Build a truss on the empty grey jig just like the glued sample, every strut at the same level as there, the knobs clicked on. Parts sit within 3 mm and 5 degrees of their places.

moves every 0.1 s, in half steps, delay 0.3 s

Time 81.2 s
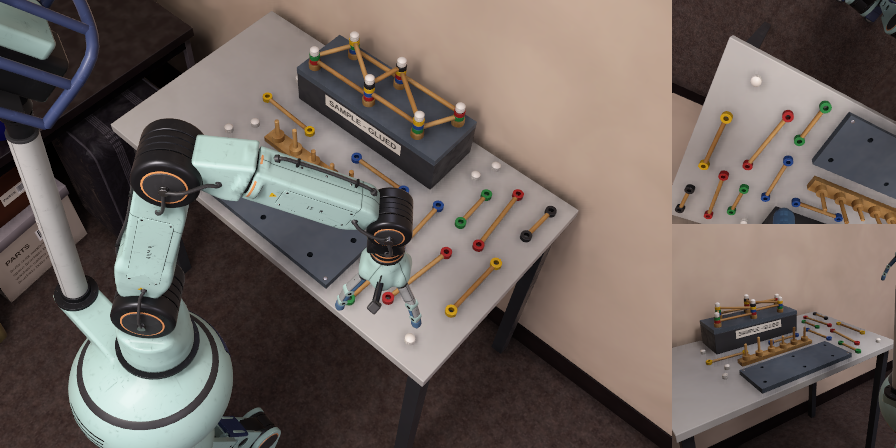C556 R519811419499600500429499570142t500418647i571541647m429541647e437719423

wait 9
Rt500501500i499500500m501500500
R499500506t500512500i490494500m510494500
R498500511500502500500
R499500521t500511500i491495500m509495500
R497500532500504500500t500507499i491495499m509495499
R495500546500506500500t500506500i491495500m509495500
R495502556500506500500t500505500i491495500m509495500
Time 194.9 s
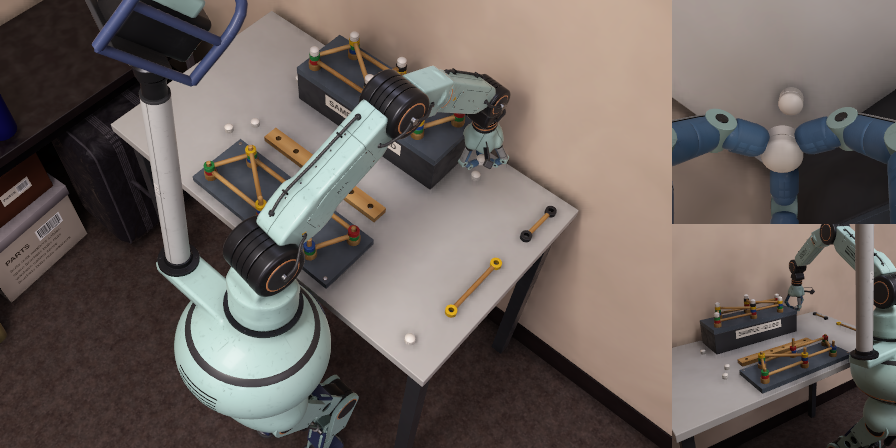C556 R584872542509599505415505553018t500482631i515507632m486508631e525764492

R408502442498552504500
R409500444500550503500
R408500445498552501500
R409500446500552503500
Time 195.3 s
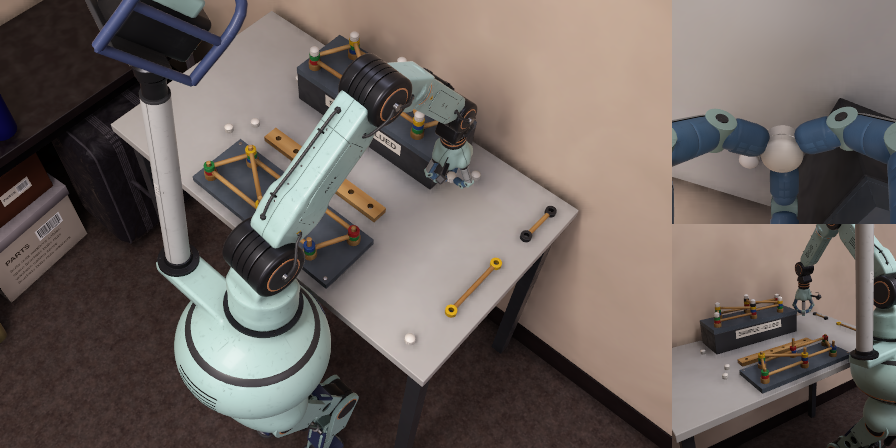C556 R564872529508600501442504581018t500482631i515507632m486508631e516748487

R407500448500552503500
R408500449500552503500
R407502450500552503500
R407502450501550504500
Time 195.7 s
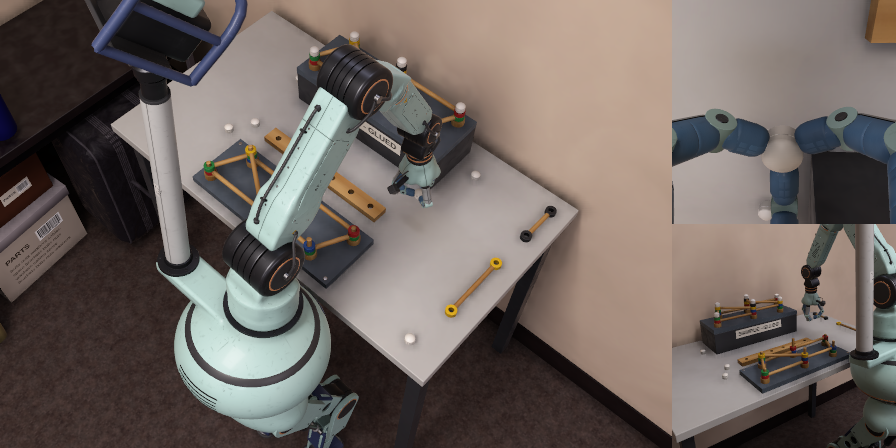C556 R544872516508600498478503598018t500482631i515507632m486508631e506738482

R409500454501548504500
R416500459500546503500
R429500466500538503500i474488476
R444500472500532503500
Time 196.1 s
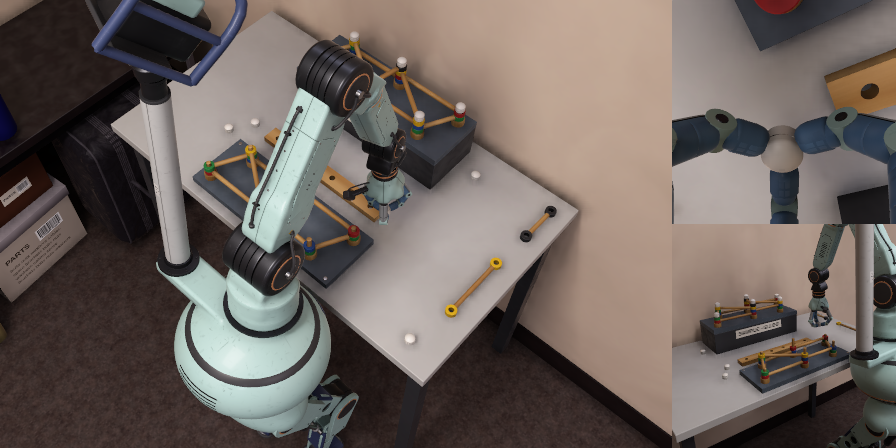C556 R523872504505600496517503599018t500482631i515507632m486508631e498731477

R461500482500522503500
R477502490501512502500
R489504496500506500500t500512493i477490481m517487486
R497506500t500510494i480492484m514489489
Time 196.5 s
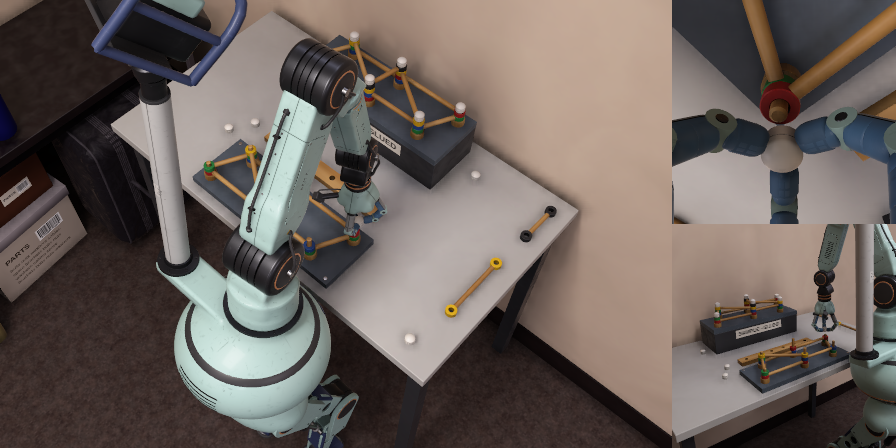C556 R509871497503600495543503590018t500481631i515507632m486508631e491727474

R500506500
hold
hold
hold
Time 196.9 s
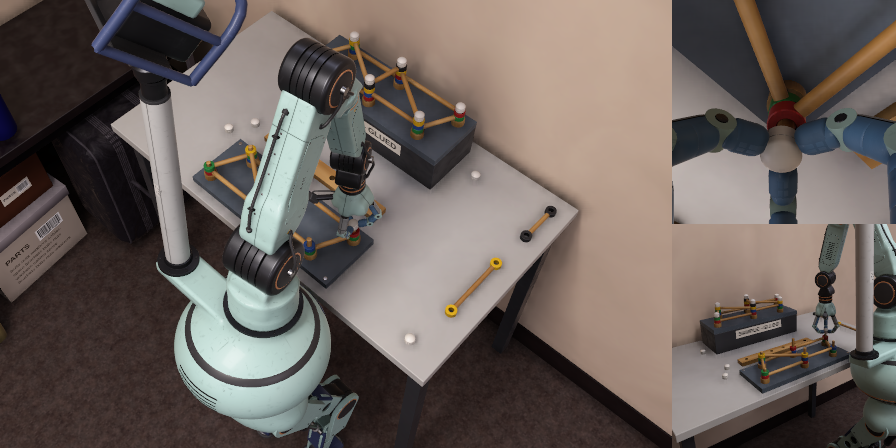C556 R507872496503600495546503589018t500481631i515507632m486507631e490727475

hold
R501504502498500501500
R502508503
R501510502
R500510500
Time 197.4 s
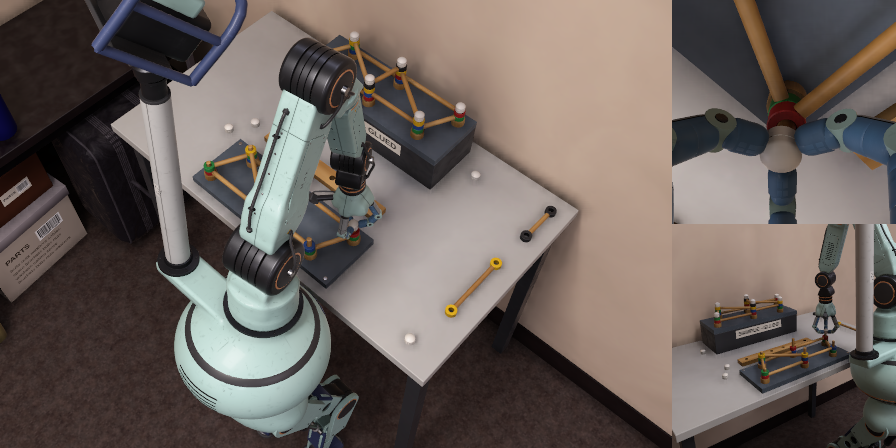C556 R507873496503600495546503589018t500481631i514508632m485507632e491728475

R500510500
R500512500
R500512500
R500510500
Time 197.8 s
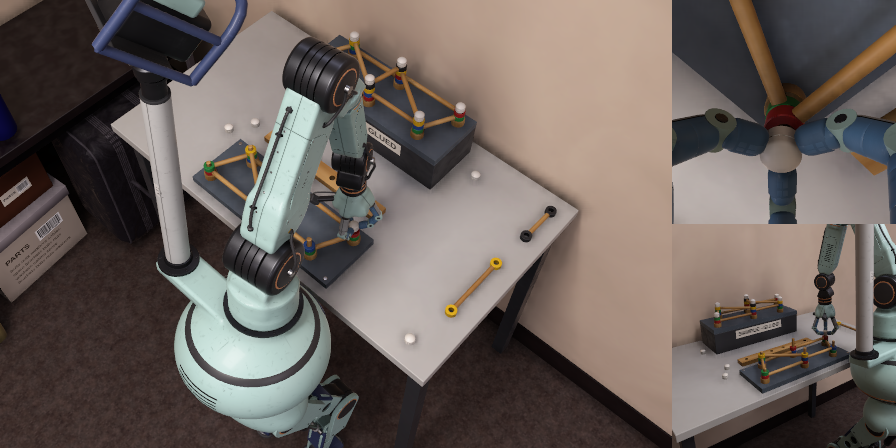C556 R507875496503600494546504589018t500481631i514508632m485507632e492729477

R500498500t500512493i479490481m517488486
R500498500t500513492i478489480m519488485
hold
hold
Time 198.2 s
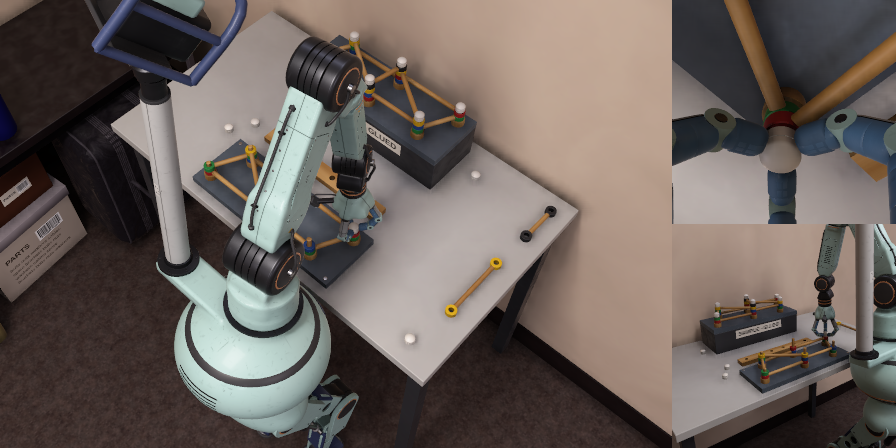C556 R507876496503600494546504589019t500481631i514508632m485507631e493730479

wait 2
R500498500t500509495i484492487m514491490
Rt500503499i495497497m505497498
R500498500t500499500i501501500m499500500
R500496500t500496500i503502500m497502500
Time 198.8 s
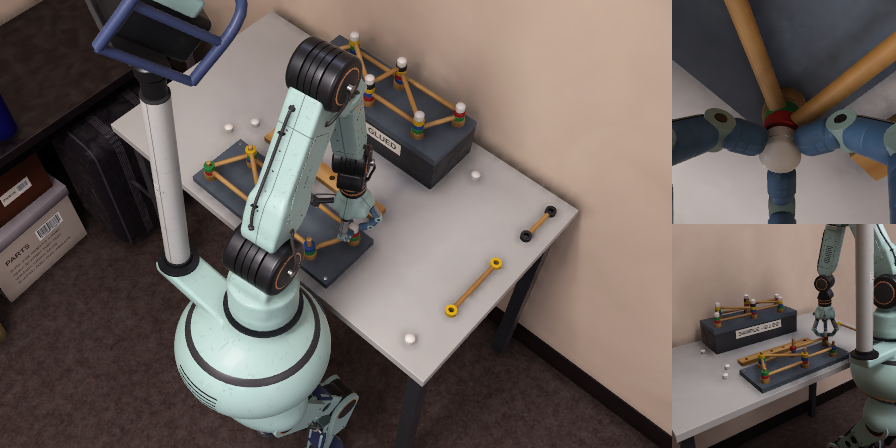C556 R507876496503600494546504589018t500481631i514507632m485507631e493730479

R500488500t500494500i506504500m494503500
R500480497501498502500t500487502i513508500m488508500
R506466495501496502500t500491501i510507500
R516456491500490500500t500495500i507504500m493505500
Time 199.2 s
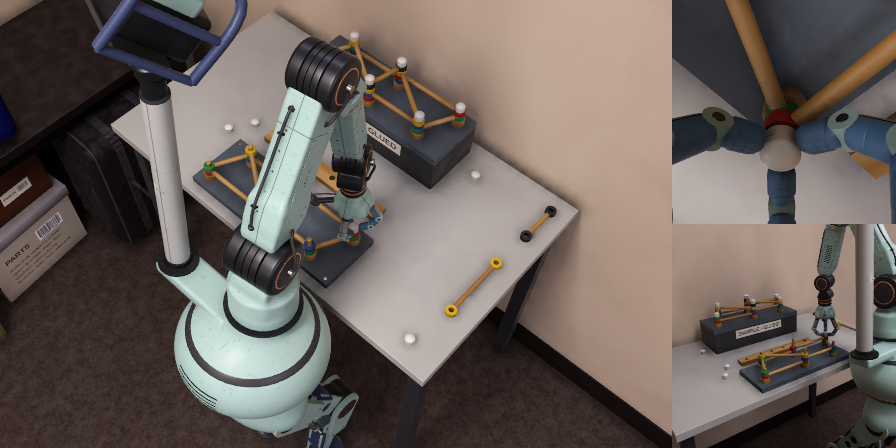C556 R507876496503600494546504589022t500479632i516508632m484508632e493730478

R531466481502482499500m498502500
R547484472503474500500t500501500
R565496463503462500500
R578500458504454499500
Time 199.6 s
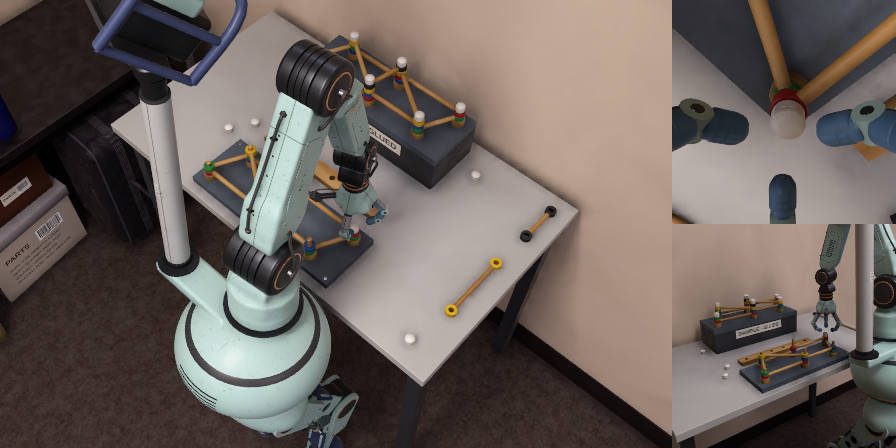C556 R509868495502600495543504590046t500468632i526515632m473515632e489725471

R585500450504450499500
R590500446503448500500
R594502446503446500500
R594504446503444500500
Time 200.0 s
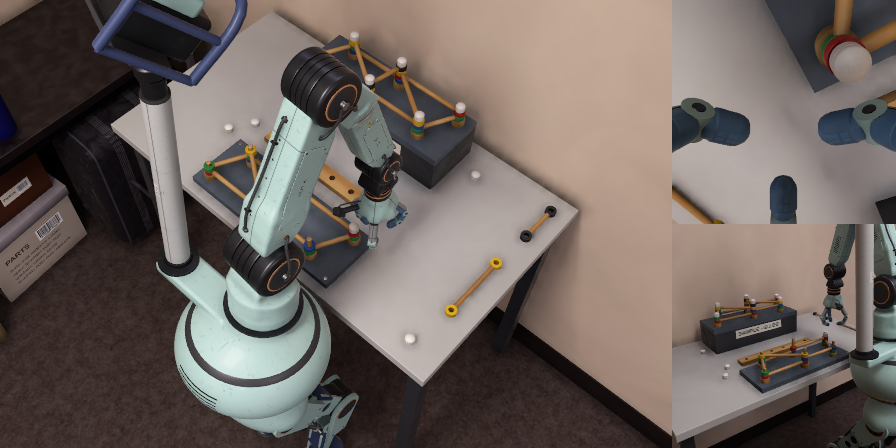C556 R522867488502600499517500599046t500469632i527515632m473515632e493725465

R592512445503444500500
R593524447501446502500
R590538449501448502500
R583550454501450502500
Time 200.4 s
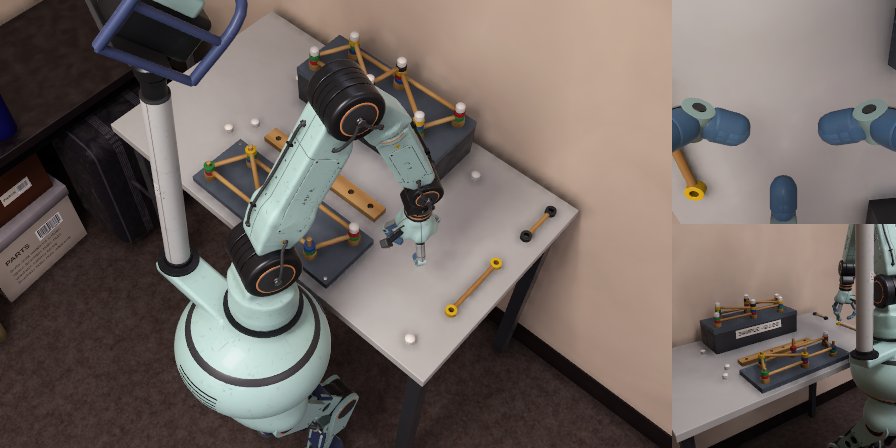C556 R543867477500600504477496597046t500469632i527515632m473515632e504728460

R568558461501458502500
R554560469501468502500
R537552479500478500500
R522540489499486498500
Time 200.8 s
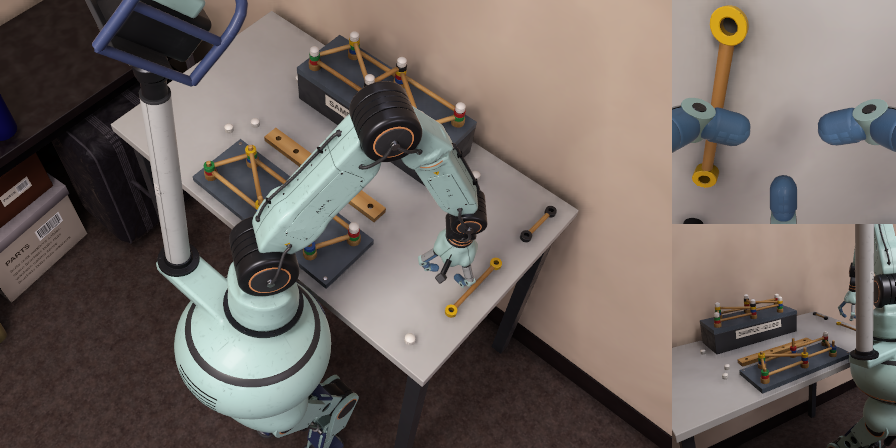C556 R562874466496600506441493580046t500469632i527515632m473515632e520737457

R511528494
R503516498
R500506500
hold
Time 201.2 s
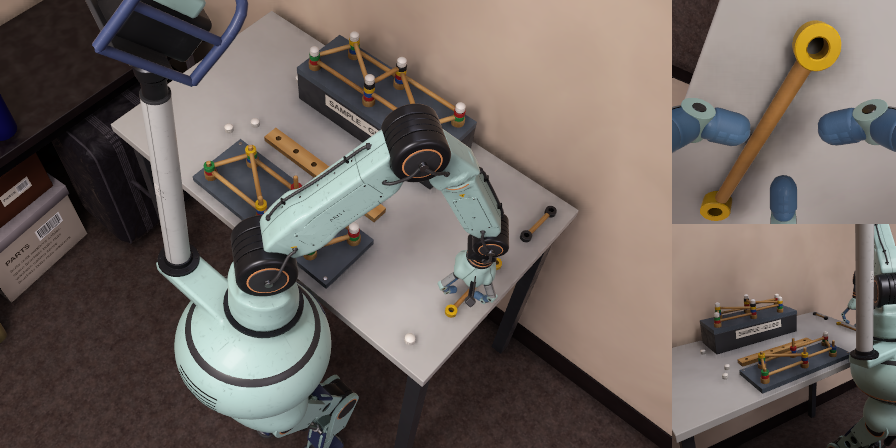C556 R571885462493600506427491568046t500469632i527515632m473515632e532748455

hold
hold
R498516501t500510500i490495500m510495500
R497530502
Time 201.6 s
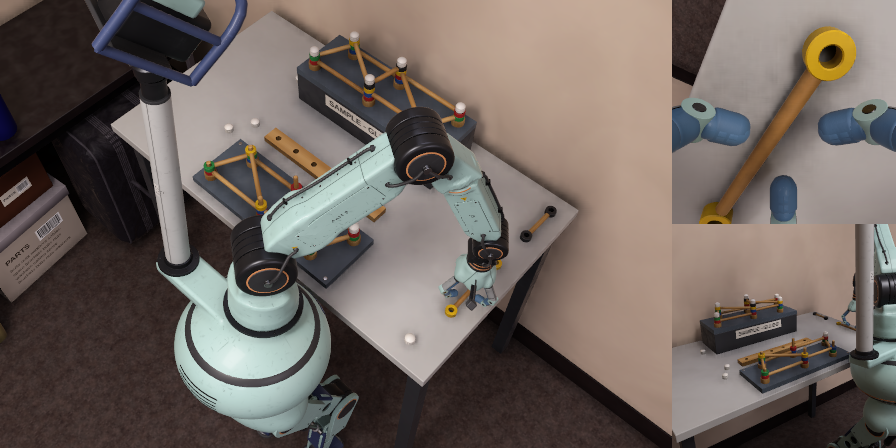C556 R571888461494600505427492568046t500469632i527515632m473515632e533749455

R498530504t500513500i490495500m510494500
R500520503t500510500i490494500m510494500
R500510500t500508500i490494500m510494500
Ri496497500m504498500
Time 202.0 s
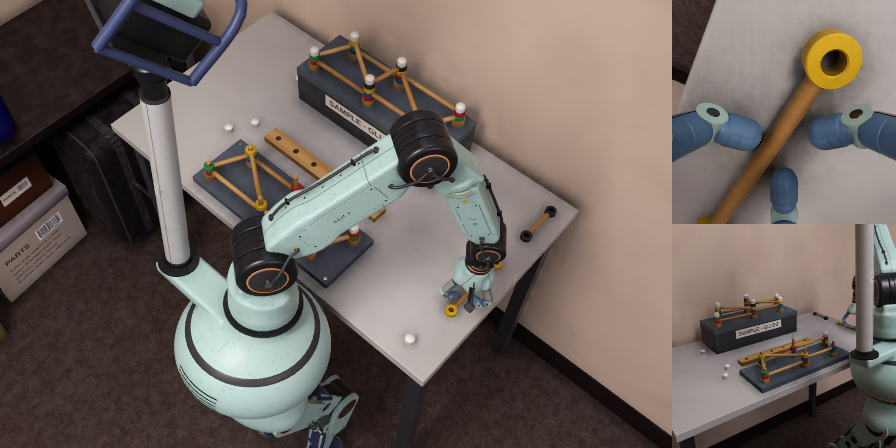C556 R571892462494600505427492568029t500478632i520511633m481511632e535751456

Rt500494500i495496499m498501499
Rt500504495i491493492m509493492
Rt500512491i482488484m518488484
R500498500t500519487i478486476m524485477
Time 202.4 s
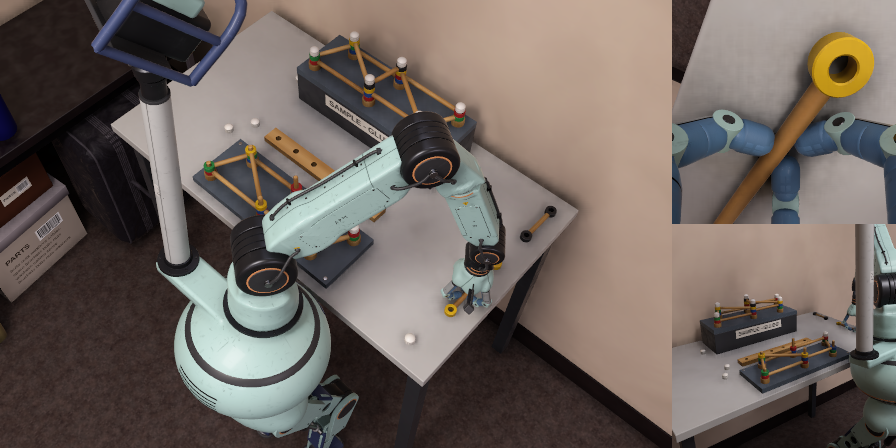C556 R571893462494600505427492568014t500485633i513509634m488509634e536753456

R500490500i482488481m519487482
R500480500t500519488i482487481m519487482
R498470501t500518488
R492460506500504503500m518486481
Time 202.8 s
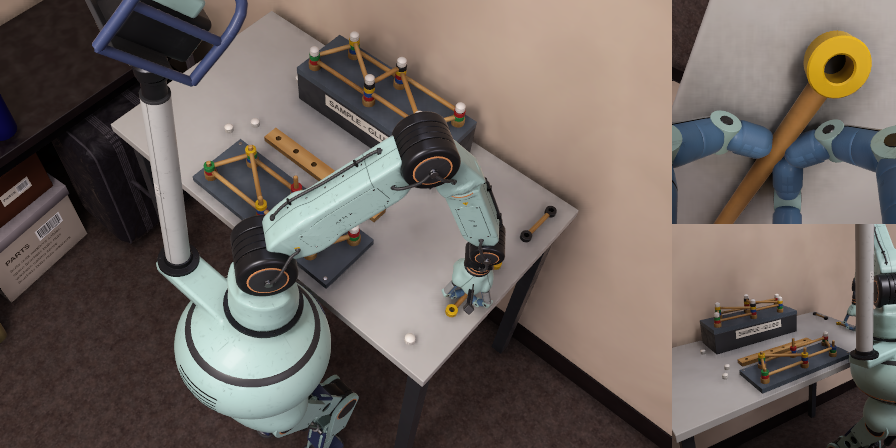C556 R571893462494600505427492568006t500484630i506506629m494506629e536753456

R484452512500510503500
R470448520500520500500
R456446531500532500500
R437448543500544500500
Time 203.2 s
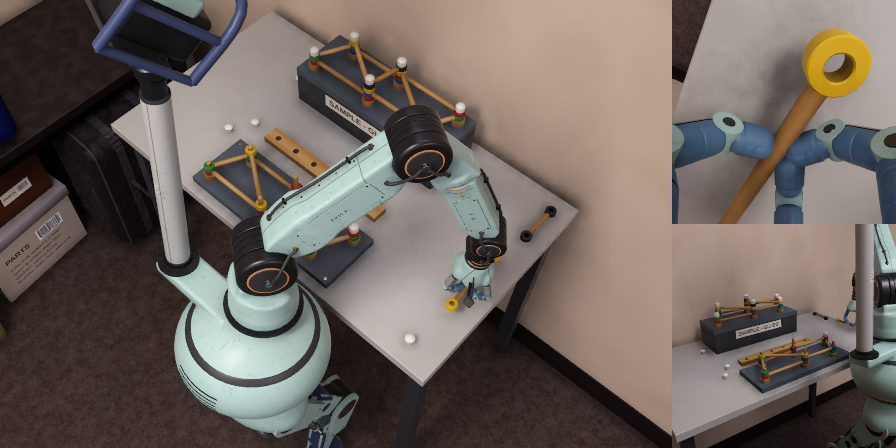C556 R570886463493600505429492570006t500485631i506506630m495507630e532748456

R426454551500552500500
R417460556501556502500
R412466557501558502500
R411470558501562502500
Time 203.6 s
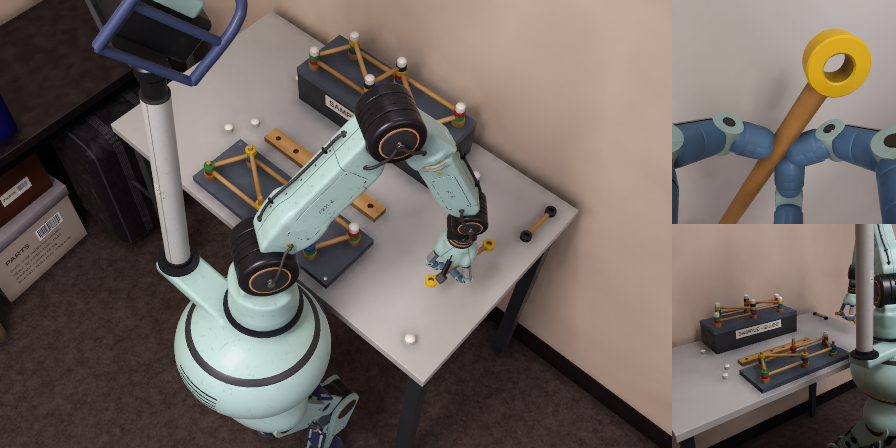C556 R558874470496600506451492587006t500485631i506506630m495507630e520738458

R411474555501560502500
R410480556501560502500
R410486556501560502500
R410492554501560502500
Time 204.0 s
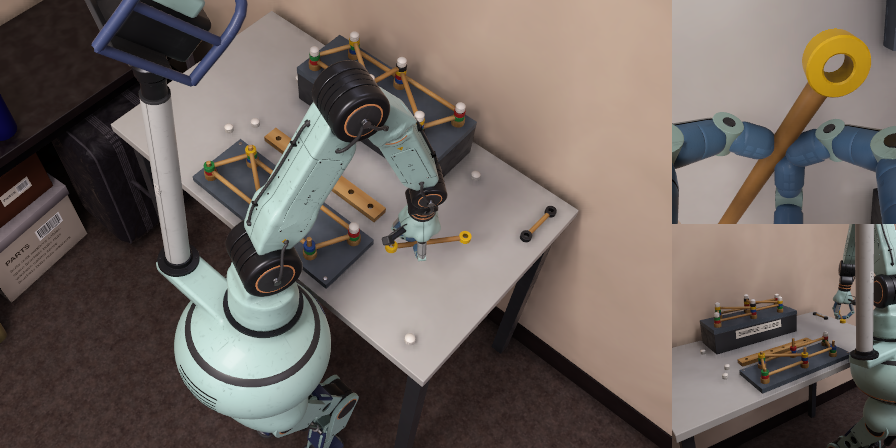C556 R539867482500600507494493600006t500485631i506506630m495507630e504728461

R407496553501562502500
R410498551501558502500
R412500549501556502500
R412500547501556502500
